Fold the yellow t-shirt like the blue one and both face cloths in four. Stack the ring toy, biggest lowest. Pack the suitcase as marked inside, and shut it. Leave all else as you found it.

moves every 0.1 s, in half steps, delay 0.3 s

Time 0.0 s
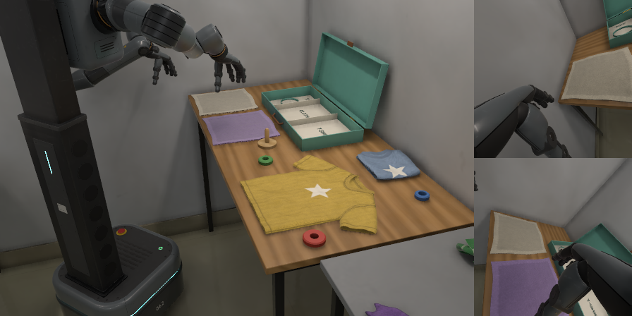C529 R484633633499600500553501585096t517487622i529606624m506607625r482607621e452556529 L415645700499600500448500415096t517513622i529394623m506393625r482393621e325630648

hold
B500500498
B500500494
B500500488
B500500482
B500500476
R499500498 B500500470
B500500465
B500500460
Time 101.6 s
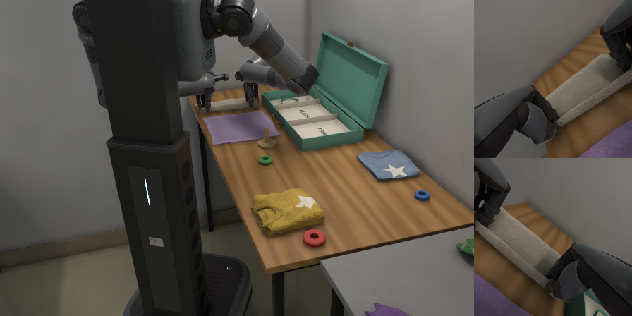C529 R505672686500600500478500598000t516536624i524551625m506551624r487548621e544611580 L459672678500600500521500402001t516465624i524447626m506447625r487452621e384628612

R494466525511500502500 L492466526510500503500
R493464530511500502500 L491464529511500502500
R492462532511500502500 L489464531511500502500
R490462533510500503500 L490462533511500502500
R489460537510500503500 L489460537511500502500
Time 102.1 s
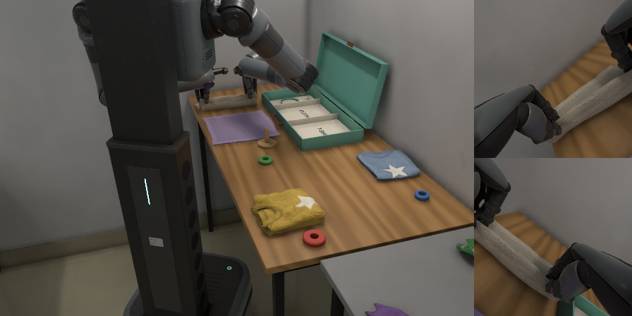C529 R503664692498600508478492597000t516536624i524551625m506551624r487548621e544610581 L458663684498600508522508403001t517465624i524447626m506447625r487452621e384627615

R490458539511500502500e496492525 L488460540511500502500e493488528
R491462541511500502500e496492525 L489462542511500502500
R489466542511500502500 L489466542511500502500
R487474542511500502500 L487474542511500502500
R489480542513500502500 L487482542511500502500
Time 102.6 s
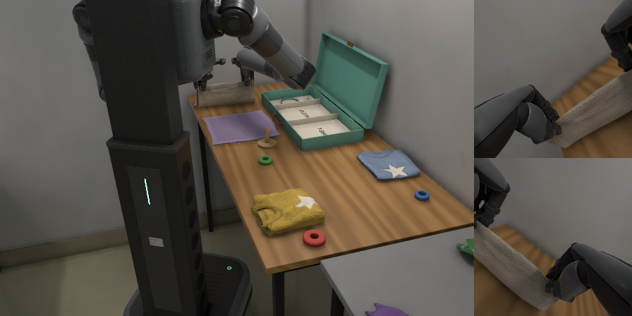C529 R501654702496598518479482596000t516536624i524552625m506551624r487548621e543609586 L455653694496598519521519404001t517464624i524447626m506447625r487452621e383625620

R489486542513500502500 L487488542511500502500
R489490542511500502500 L489492542511500502500
R490494539511500502500 L488494540511502502500
R489496537511500502500 L489496537510502503500
R491498535510500503500 L490498533509500501500
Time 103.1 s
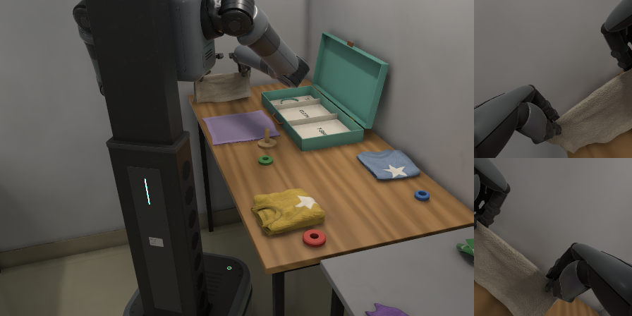C529 R498648714494596528479471594000t515537624i524552625m506552624r487548621e538609593 L452647706494596529521529407001t517464624i524447626m506447625r487452621e382622626

R493498528507500502500 L493498528509500501500
R497498516504500501500 L495500516
L497500505
hold
hold
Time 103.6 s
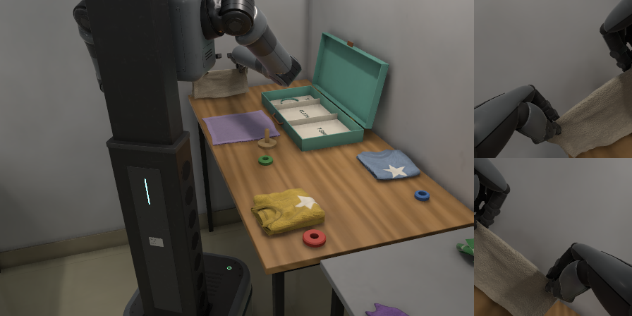C529 R495647723492593535480464591000t515537623i524552625m506552624r487548621e533610599 L450646716492593536520537409001t517464624i524446626m506447625r487452621e381620630

R500500500
hold
hold
hold
hold
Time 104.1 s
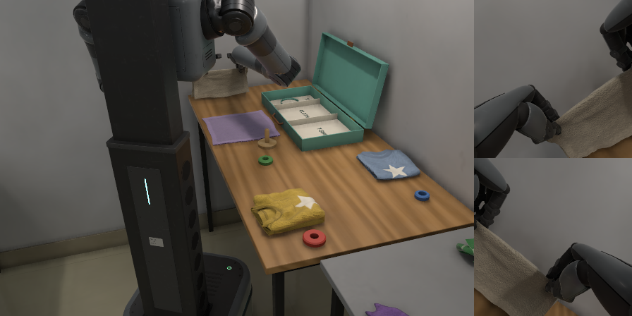C529 R495647723492593536480463591000t515537623i524552625m506552624r487548621e532610599 L450646716492593537520537409001t517464624i524446626m506447625r487452621e381620630

hold
hold
hold
hold
hold
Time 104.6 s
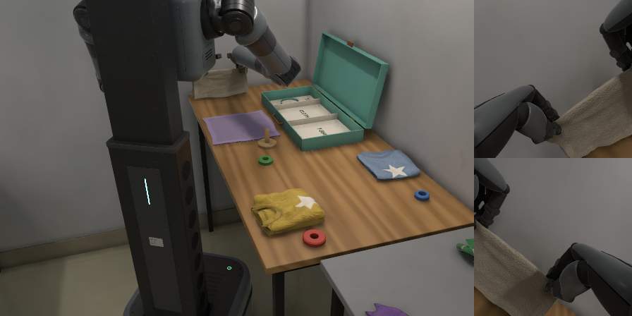C529 R495647723492593536480463591000t515537623i524552625m506552624r487548621e532610599 L450646716492593537520537409001t517464624i524446626m506447625r487452621e381620630

hold
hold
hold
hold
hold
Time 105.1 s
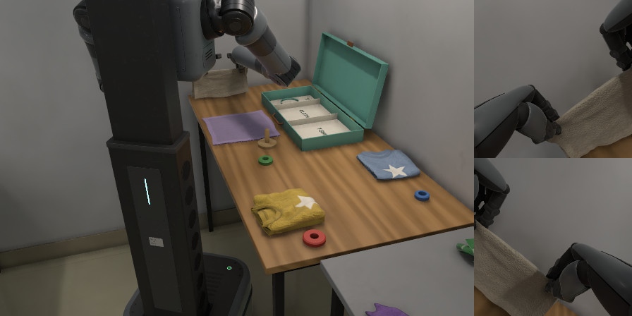C529 R495647723492593536480463591000t515537623i524552625m506552624r487548621e532610599 L450646716492593537520537409001t517464624i524446626m506447625r487452621e381620630

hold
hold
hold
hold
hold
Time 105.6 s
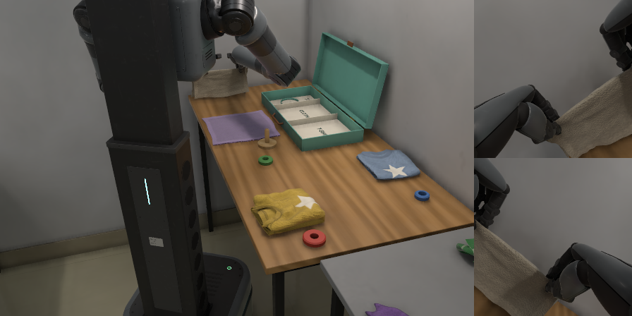C529 R495647723492593536480463591000t515537623i524552625m506552624r487548621e532610599 L450646716492593537520537409001t517464624i524446626m506447625r487452621e381620630

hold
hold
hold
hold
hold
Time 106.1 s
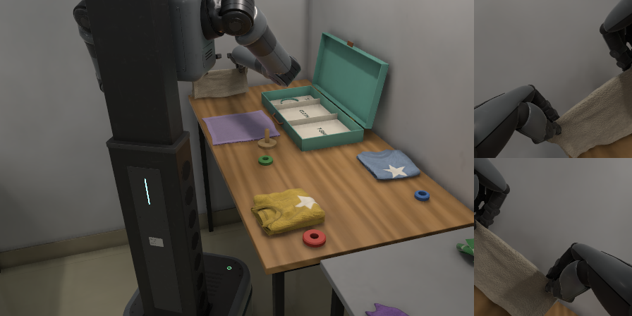C529 R495647723492593536480463591000t515537623i524552625m506552624r487548621e532610599 L450646716492593537520537409001t517464624i524446626m506447625r487452621e381620630

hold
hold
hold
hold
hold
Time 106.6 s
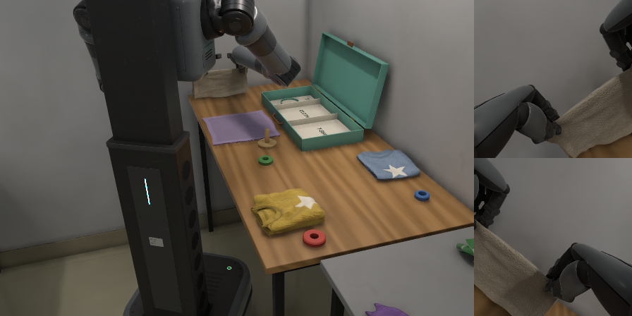C529 R495647723492593536480463591000t515537623i524552625m506552624r487548621e532610599 L450646716492593537520537409001t517464624i524446626m506447625r487452621e381620630

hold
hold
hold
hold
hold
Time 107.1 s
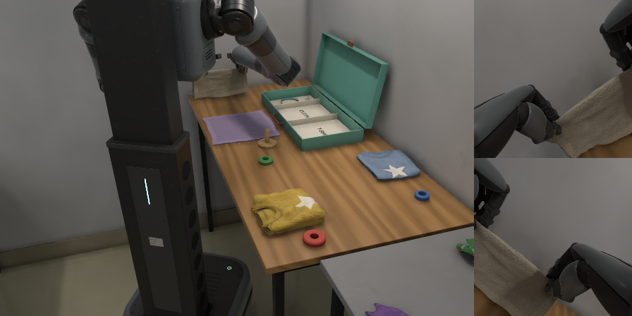C529 R495647723492593536480463591000t515537623i524552625m506552624r487548621e532610599 L450646716492593537520537409001t517464624i524446626m506447625r487452621e381620630

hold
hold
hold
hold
R501506496 L501506496
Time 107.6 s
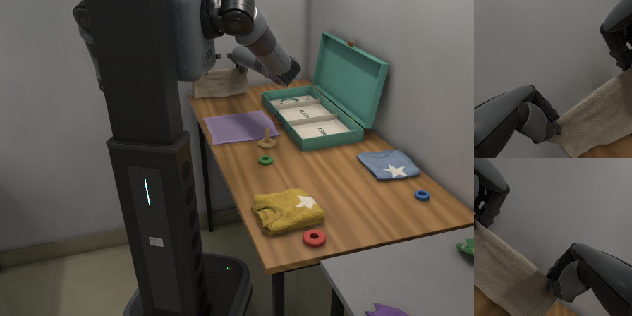C529 R495647723492593536480463591000t515537623i524552625m506552624r487548621e532610599 L450646716492593537520537409001t517464624i524446626m506447625r487452621e381620630

R504514492 L501514491
R504520488 L502520489
R504520486 L504520486e497502497
R505516484 L505518484
R506514481 L504514482
R507510477 L506510475
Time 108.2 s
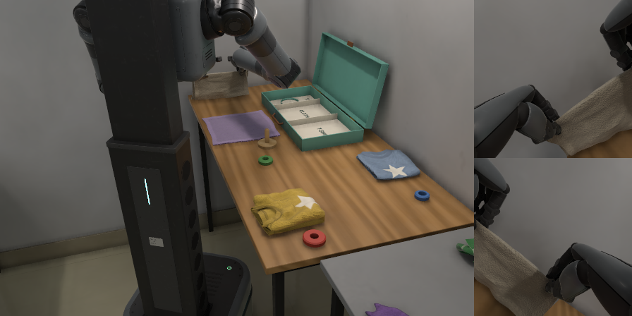C529 R496650722492593536480463591000t515537623i524552625m506552624r487548621e532611598 L450649714492593536520537409001t517464624i524446626m506447625r487452621e381621629

R509510471 L507508470
R510508467 L508508468
R508508468 L508508468
R508508468 L508508468
R509508470 L508508468
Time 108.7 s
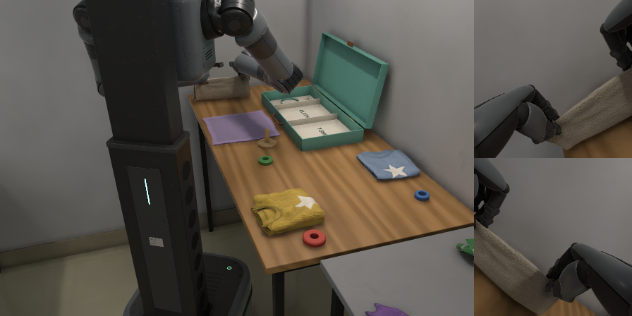C529 R497654714492593536480463591000t515537623i524552625m506552624r487548621e534614590 L452653707492593537520537409001t517464624i524446626m506447625r487452621e380623625

R509510471 L507510470
R508510474 L506510473
R507510477 L504510475
R505510477 L505510477
R506508481 L504508482
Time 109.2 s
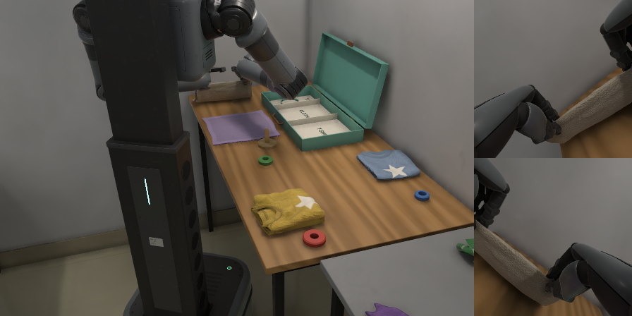C529 R499656707492593536480463591000t515537623i524552625m506552624r487548621e536616584 L454655699492593537520537409001t517464624i524446626m506447625r487452621e381624622

R505506484 L503506484e499500498
R503504490 L503504490
hold
hold
hold
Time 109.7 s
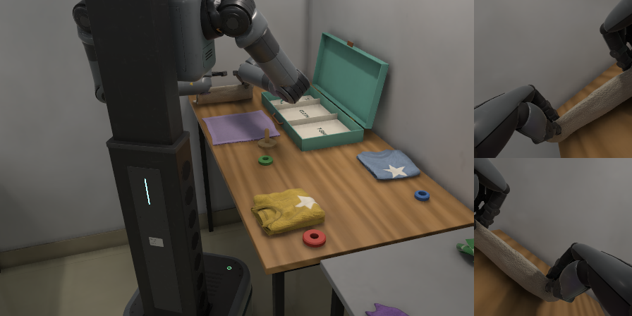C529 R501658702492593536480463591000t515537623i524552625m506552624r487548621e537617578 L455657694492593537520537409001t517464624i524446626m506447625r487452621e381625619

R503504495 L500504494
R504510486 L503510484
R506516481 L504516480
R507518478 L506520479
R506522479 L506522479
R506524479 L504524480
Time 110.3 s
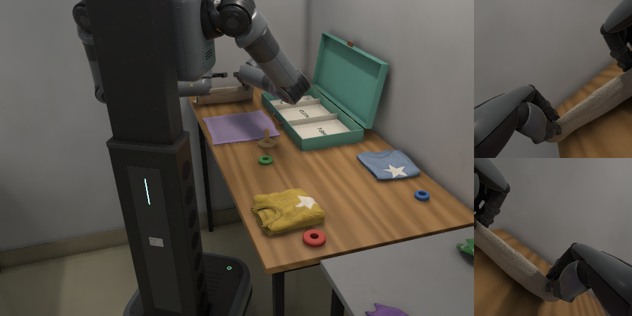C529 R501660700492593536480463591000t515537623i524552625m506552624r487548621e537617576 L456659693492593537520537409001t517464624i524446626m506447625r487452621e381625619

R506526479 L504526480
R506526481 L504526480
R505526484 L504526482
R504526486 L503526484
R504524488 L502522489
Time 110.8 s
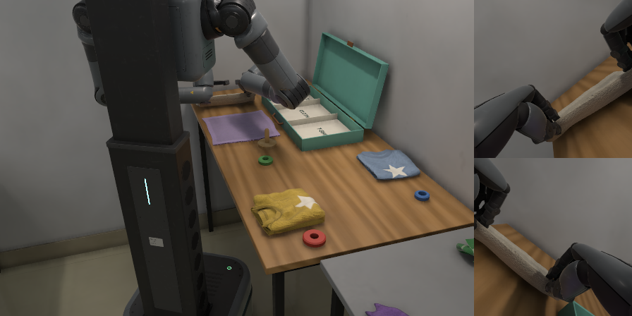C529 R503666695492593536480463591000t515537623i524552625m506552624r487548621e536618571 L457665687492593537520537409001t517464624i524446626m506447625r487452621e381627615

R503518490 L501518491
R503510495 L500510494
L499504498
hold
hold
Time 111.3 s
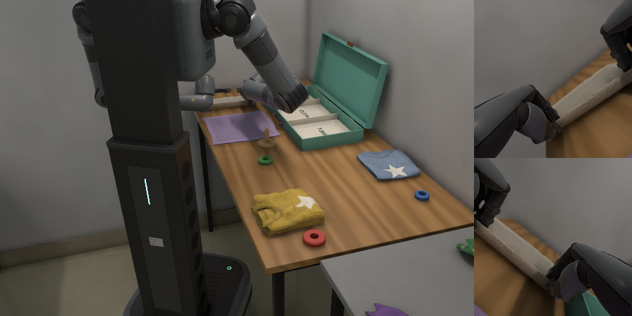C529 R503672691492593536480463591000t515537623i524552625m506552624r487548621e534620567 L458671683492593537520537409001t517464624i524447626m506447625r487452621e382627613

R500498500t507538480i498476488 L500496500t506461479m500512493
R500496500t504525489i499487494m500498497r499508501 Lt504473488i499515493m500504496r499492501
R502494499t502499499i501509500m500513500r498521502 L500494500t501499497i501493499m500488499r498483502
R502494499t501479501i502524500m500524501r497530501 Lt500519500i502480500m500479500r497472501
Rt501475500i502524499m500520500r498519499 L497496499t500524500i502476499m500482500r498481499
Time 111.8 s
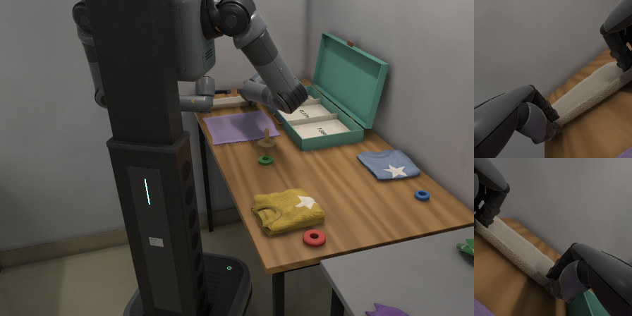C529 R503672691492593536480463591000t515537623i524552625m506552624r487548621e534620567 L458671683492593537520537409001t517464624i524447626m506447625r487452621e382627613

R499496498i502519499m500515500 L499494498t500522501i502480499m500485500
R497494499t500492499i501508499r500504498 Lt500509500i501492499m500493500r499494499e498498507
R499494498t500499500i500502500m500503500 L500494500t500502500
R500494500r500503500 L500494500t500499500i500501500
R500496500
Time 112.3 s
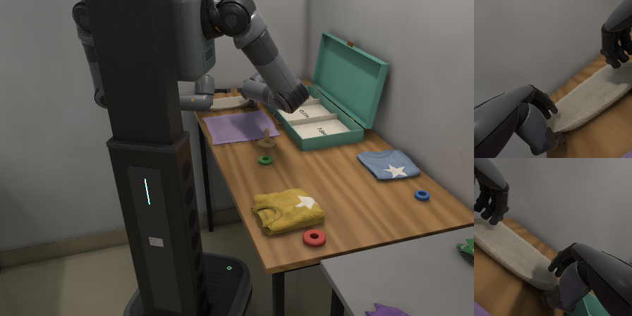C529 R504671691492593536480463591044t517516623i526577625m506576624r485575622e535620567 L458670683492593537520537409043t517484623i526423625m506425625r485426621e382627613

R500496500 L501496497
R499496498 L499494498
R499494498 L500494500
R500494500 L500496500
hold
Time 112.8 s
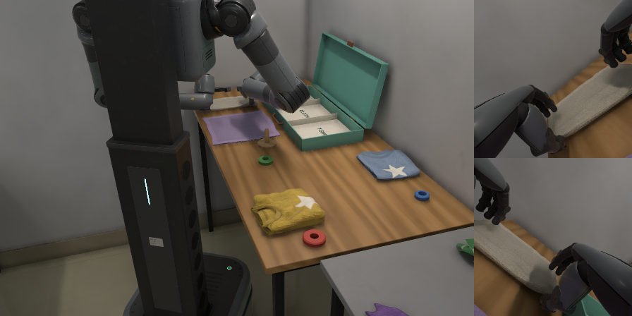C529 R504670690492593536480463591047t517515623i526579625m506579624r485579621e535619566 L458669683492593537520537409047t517485623i526421625m506421625r485422621e382627614

hold
hold
R499492498t500498500i500502500m500502500r500502500 L501482502497506499500t500505500i500495500m500495500r500495500
R499482496 L501466504496512499500
R501476496497502499500m500502500 L504458505493516498500
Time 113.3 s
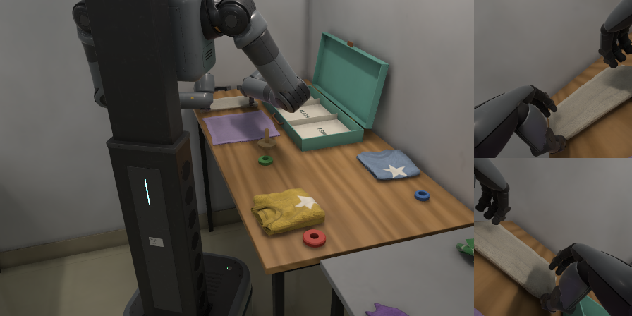C529 R504669690492593536480463591047t517515623i526579625m506579624r485579621e536619566 L458668683492593537520537409047t517485623i526421625m506421625r485422621e382627614

R503476495 L504460505493518498500r500498500
R503476495498502501500e514490497 L504470507494520500500
R501474491498502501500e515490495 L505482509492522501500
R501474491497502499500e513492494 L509490508492524503500
R501476491497502499500e511492494 L510494509494526502500
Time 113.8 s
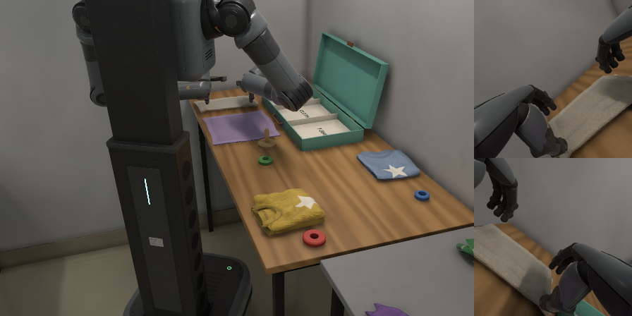C529 R504664689493593535481464591051t517513623i527580625m506581624r484581621e538618566 L459659684498595532508532406057t517490623i527417625m506417625r484417621e378626615

R502480489497502499500e510492492 L512496511494526502500
R504482486497502499500e511492490 L513498513492528503500
R507482483497502499500 L515498512492530503500
R507482478496502499500 L517496513492530503500
R508482474 L518496515492530503500e486478534
